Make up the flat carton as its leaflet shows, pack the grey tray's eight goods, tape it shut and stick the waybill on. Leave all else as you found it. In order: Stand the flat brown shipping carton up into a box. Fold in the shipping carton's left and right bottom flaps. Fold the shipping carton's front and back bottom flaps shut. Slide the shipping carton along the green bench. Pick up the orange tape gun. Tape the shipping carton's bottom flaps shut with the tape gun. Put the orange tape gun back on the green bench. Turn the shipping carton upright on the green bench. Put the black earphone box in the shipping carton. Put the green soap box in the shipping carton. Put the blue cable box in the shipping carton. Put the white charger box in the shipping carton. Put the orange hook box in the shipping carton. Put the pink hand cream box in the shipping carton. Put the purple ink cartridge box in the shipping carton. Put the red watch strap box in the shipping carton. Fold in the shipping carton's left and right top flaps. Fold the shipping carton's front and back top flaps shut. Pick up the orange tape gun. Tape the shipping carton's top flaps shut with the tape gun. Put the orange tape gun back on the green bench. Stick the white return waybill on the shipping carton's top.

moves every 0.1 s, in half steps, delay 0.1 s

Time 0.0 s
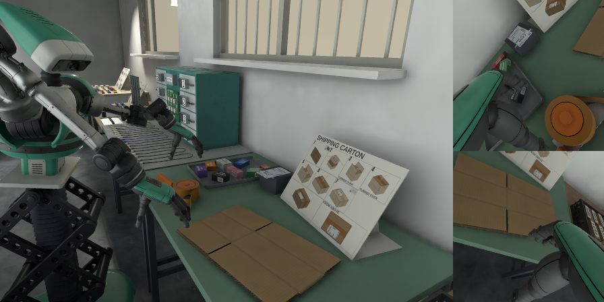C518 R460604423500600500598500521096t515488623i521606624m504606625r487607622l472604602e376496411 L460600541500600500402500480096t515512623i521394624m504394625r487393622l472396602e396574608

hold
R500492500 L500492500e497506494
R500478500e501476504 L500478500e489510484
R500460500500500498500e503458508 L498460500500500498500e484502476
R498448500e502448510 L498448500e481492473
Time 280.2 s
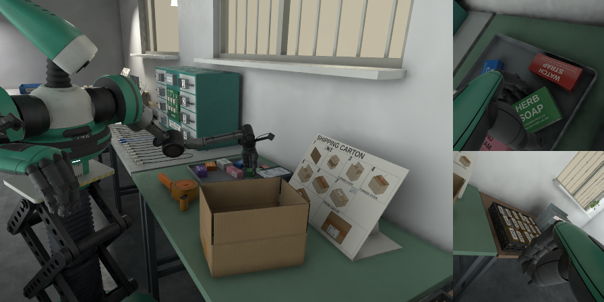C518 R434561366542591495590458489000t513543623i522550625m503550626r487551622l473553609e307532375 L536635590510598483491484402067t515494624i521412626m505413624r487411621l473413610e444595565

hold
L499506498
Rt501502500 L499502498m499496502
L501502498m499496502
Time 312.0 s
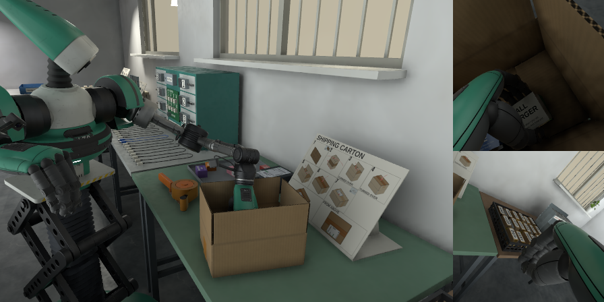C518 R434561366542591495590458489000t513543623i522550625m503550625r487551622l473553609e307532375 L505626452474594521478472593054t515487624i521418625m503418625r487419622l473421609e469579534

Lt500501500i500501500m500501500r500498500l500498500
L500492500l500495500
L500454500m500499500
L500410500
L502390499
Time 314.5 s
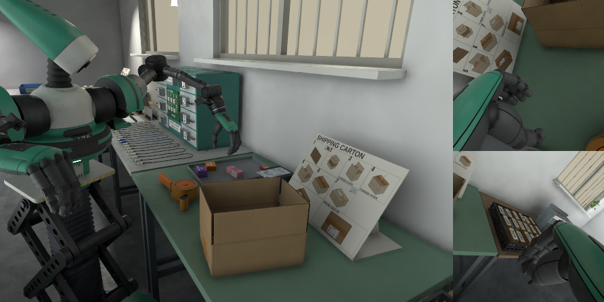C518 R434561366542591495590458489000t513543623i522550625m503550625r487551622l473553609e307532375 L497589532482598502415484550055t515488624i521418625m504418626r487418622l472416609e425518596

Rt501502500 L482526607502476494500
L481526605504476495500
L481528605503476497500
L483530605501476496500
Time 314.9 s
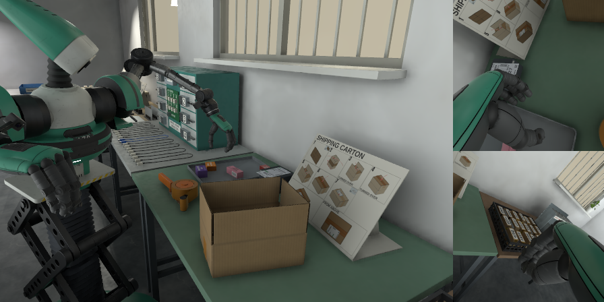C518 R434561366542591495590458489000t513543623i522550625m503550626r487551622l473553609e307532375 L493595555486599500407487534055t515488624i521418625m504418626r487418622l472416609e408511596

L483530605502474494500
L481530607504474495500
L481530605504474495500
L481530605504472495500
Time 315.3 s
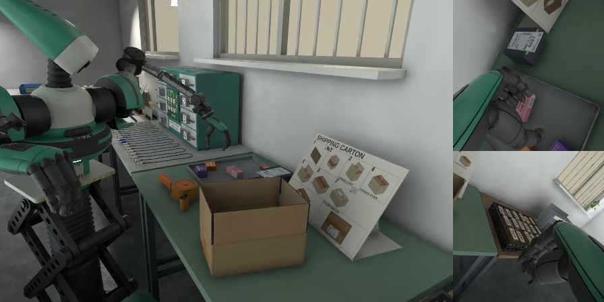C518 R434561366542591495590458489000t513543623i522550625m503550626r487551622l473553609e307532375 L490601578490599499402490515055t515488624i521418625m504418626r487418622l472416609e399511595

L479530604504472495500
L479528604504470493500e493494496
L481526605504468493500e502490494
L485518575504476495500
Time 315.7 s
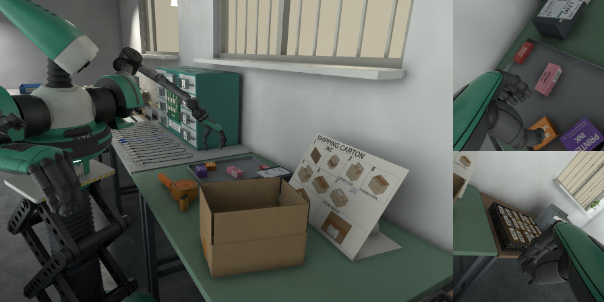C518 R434561366542591495590458489000t513543623i522550625m503550626r487551622l473553609e307532375 L485608601495600499400495493055t515488624i521418625m504418626r487418622l472416609e395511595

L493506531
L498498506502498501500
L500498500
hold
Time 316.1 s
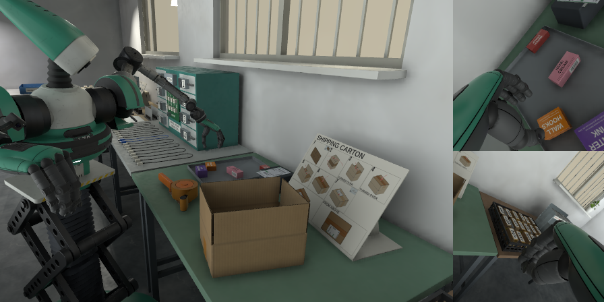C518 R434561366542591495590458489000t513543623i522550625m503550626r487551622l473553609e307532375 L484609608496600500401496485055t515488624i521418625m504418626r487418622l472416609e395511595

hold
L500520500500498500500t500504500i500496500m500496500r500496500l500497500
L497542497500496500500t500505500i500495500m500495500l501499500
L496550499500494500500t500504500l501498500e560482494
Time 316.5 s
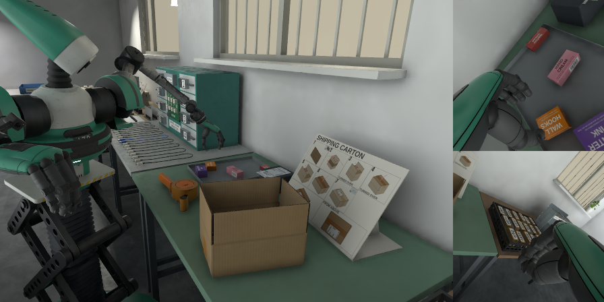C518 R434561366542591495590458489000t513543623i522550625m503550626r487551622l473553609e307532375 L484612608496600500401496484059t515490624i521416625m504416626r487415622l472413609e397510595

L494550498l500498500e536504504
L494554498500496500500r500499500e493550525
L494564498500496500500
L498566501
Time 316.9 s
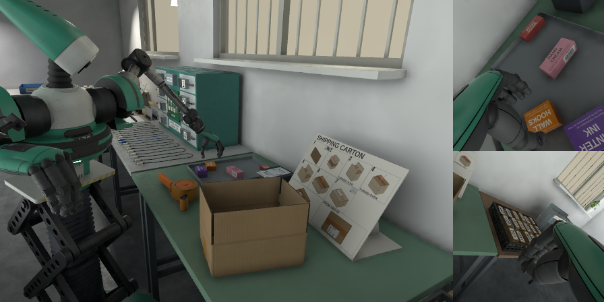C518 R434561366542591495590458489000t513543623i522550625m503550626r487551622l473553609e307532375 L483624607496600499402496481064t515493624i521414625m504414626r487413622l472411609e403513596

L499560502
L500542500
L501520498
hold
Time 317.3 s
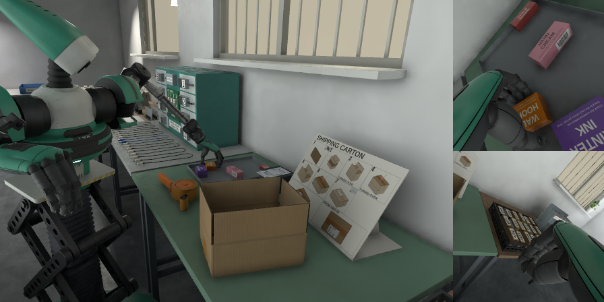C518 R434561366542591495590458489000t513543623i522550625m503550626r487551622l473553609e307532375 L483636607496600499402496481064t515493624i521414625m504414626r487413622l472411609e400527601

L500498500501498498500
hold
hold
hold
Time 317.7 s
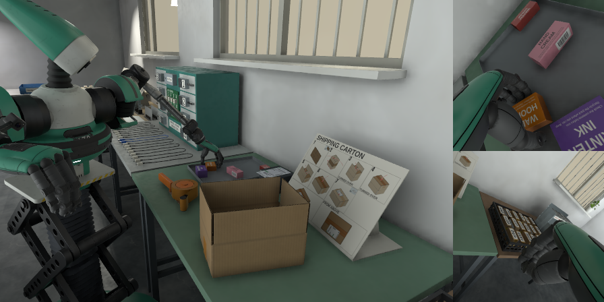C518 R434561366542591495590458489000t513543623i522550625m503550626r487551622l473553609e307532375 L483636607497600499402497480064t515493624i521414625m504414626r487413622l472411609e399529602

Lt500494500i500506500m500506500r500505500l500504500
Lt500489500i500512500m500511500r500511500l500510500
Lt500488500i500512500m500512500r500512500l500510500
Lt500496500i500502500m500501500r500506500
Lt500491499i500503500m500500499r500503500l500503500
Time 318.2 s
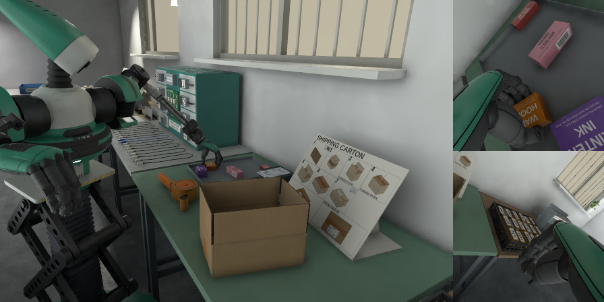C518 R434561366542591495590458489000t513543623i522550625m503550626r487551622l473553609e307532375 L483636607497600499402497480045t515484625i521424625m504424626r487424622l473422610e399529602

Lt501484497i500506499m500502498
Lt501484497i500507499r500503499
Lt500483497i500510498m500506499r501504499l500502500
Ll500503500
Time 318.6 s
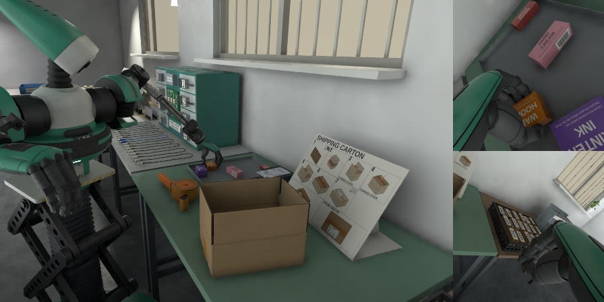C518 R434561366542591495590458489000t513543623i522550625m503550626r487551622l473553609e307532375 L483636607497600499402497480044t516482624i521423625m504423625r487423622l473424610e399529602

hold
hold
Ll500499500
L500478500
L500442500
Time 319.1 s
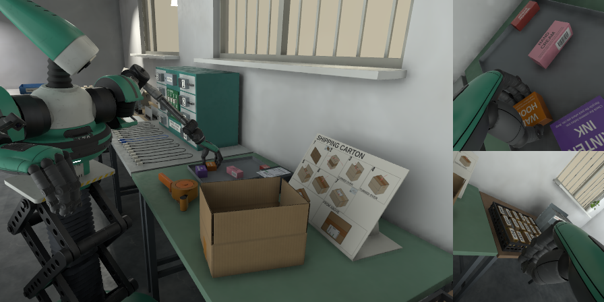C518 R434561366542591495590458489000t513543623i522550625m503550626r487551622l473553609e307532375 L483635607497600499402497480043t516482624i521424625m504424625r488424622l473425610e399529602

L503418490500502500500
L508414471499508502500e522404465
L518430445499514502500e526422466
L526454420498520499500e523456477
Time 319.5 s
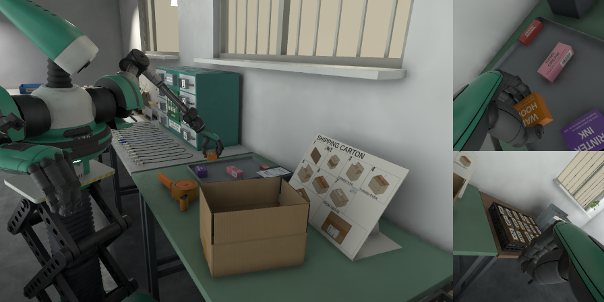C518 R434561366542591495590458489000t513543623i522550625m503550626r487551622l473553609e307532375 L483621605497600499402497482043t516482624i521424625m504424625r488424622l473425610e401513597

L533468405498526499500e517482490
L532472401498526499500
L530472400498526499500
L530470400498526499500
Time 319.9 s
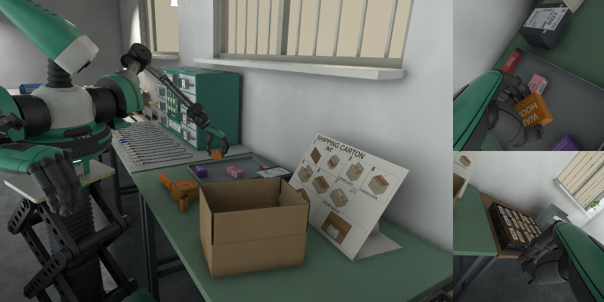C518 R434561366542591495590458489000t513543623i522550625m503550626r487551622l473553609e307532375 L491611583497600499400497502043t516482624i521424625m504424625r488424622l473425610e405507594

L532468401498526499500
L532468401498526499500t498483497l500499500
L529468402498526499500
L529468402498526499500
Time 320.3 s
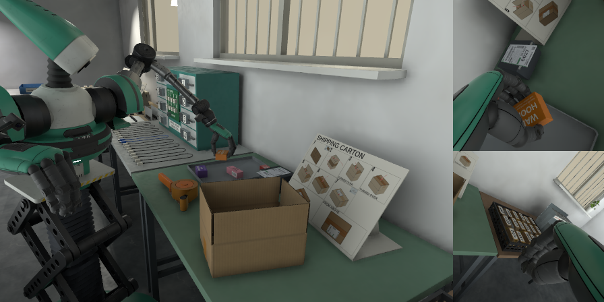C518 R434561366542591495590458489000t513543623i522550625m503550626r487551622l473553609e307532375 L497605562497600500402497521043t516482624i521424625m504424625r488424622l473424610e411507593

L529468402498528499500
L530468400498528499500
L530468400498526499500
L527468402498526499500
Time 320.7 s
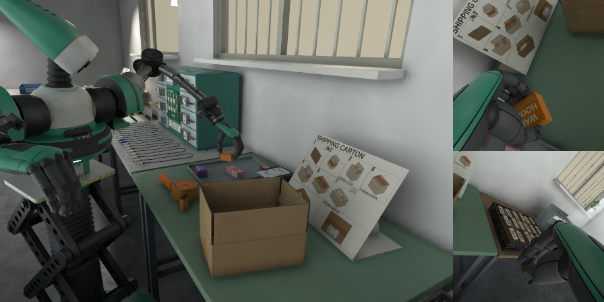C518 R434561366542591495590458489000t513543623i522550625m503550626r487551622l473553609e307532375 L504598540496600499409497541043t515482624i521424625m504424625r488424622l473424610e420512594

L527468402499526498500
L528468400499526498500
L530470400501526498500
L530472400500526500500
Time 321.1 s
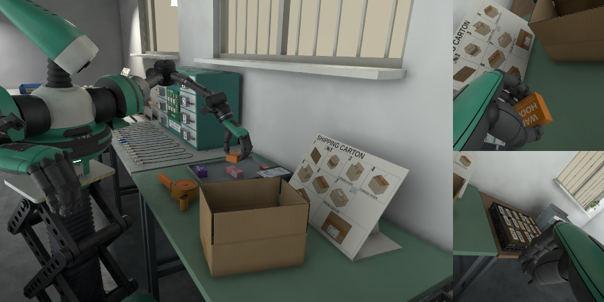C518 R434561366542591495590458489000t513543623i522550625m503550626r487551622l473553609e307532375 L510591518497600500418498558043t515482624i521424625m504424625r488424622l473424610e434523594

Rt500501499 L528474400498528499500
Ri500498500 L528476400499528498500
L530478398499528498500e583626417
L529480396501528498500t500483497i500509499r500503500
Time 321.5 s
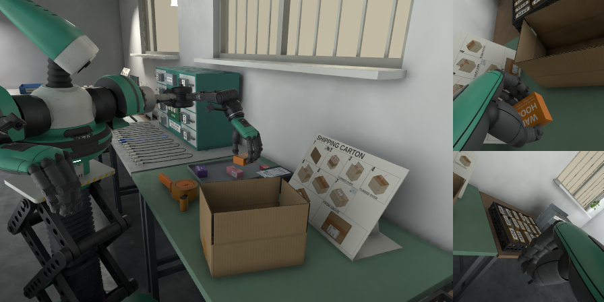C518 R434561366542591495590458489000t513543623i523550625m503550626r487551622l473553609e307532375 L516586497497600500432498573043t515482624i521424625m504424625r488424622l473424610e452548586

L528482394501528498500
Ri499498499 L528486394501528498500
L527488395501528498500
L529492396501528498500
